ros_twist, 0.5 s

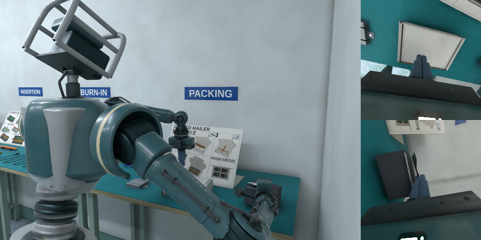R 579 -350 109, 92 39 -2, 0 3 100, 0. L 538 12 138, 0 -2 -100, 27 -96 2, 0. Base. Camera -351 -695 493, 77 62 -14, 63 -78 -1

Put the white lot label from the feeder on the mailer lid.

right_twist: {linear: {x: -0.039, y: 0.222, z: -0.001}, angular: {x: -0.18, y: 0.00, z: 0.05}}
right_gripper: {position: 0.000}
left_twist: {linear: {x: 0.000, y: 0.000, z: 0.000}, angular: {x: 0.00, y: 0.00, z: 0.00}}
left_gripper: {position: 0.005}
cmd_vel: {linear: {x: 0.000, y: 0.000}, angular: {z: 0.000}}
